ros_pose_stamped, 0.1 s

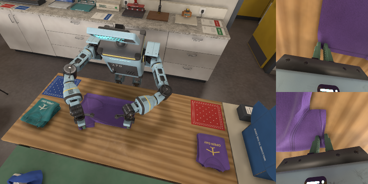R 647 -159 815, 1 0 -100, 83 56 1, 16. L 571 171 815, 0 0 -100, -100 1 0, 10. Base. Camera 1142 326 1865, -66 -11 -74, -20 98 4
right_pose: {position: {x: 0.6468, y: -0.1588, z: 0.8147}, orientation: {x: 0.471, y: 0.882, z: 0.001, w: 0.004}}
right_gripper: {position: 0.0164}
left_pose: {position: {x: 0.5710, y: 0.1713, z: 0.8146}, orientation: {x: -0.704, y: 0.710, z: -0.001, w: 0.002}}
left_gripper: {position: 0.0103}
base: {forward: 0.0000, left: 0.0000, turn_left: 0.000}

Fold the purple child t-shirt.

right_pose: {position: {x: 0.6466, y: -0.1588, z: 0.8127}, orientation: {x: 0.471, y: 0.882, z: -0.001, w: 0.000}}
right_gripper: {position: 0.0084}
left_pose: {position: {x: 0.5710, y: 0.1723, z: 0.8126}, orientation: {x: -0.704, y: 0.710, z: -0.001, w: 0.002}}
left_gripper: {position: 0.0053}
base: {forward: -0.0002, left: -0.0002, turn_left: 0.000}
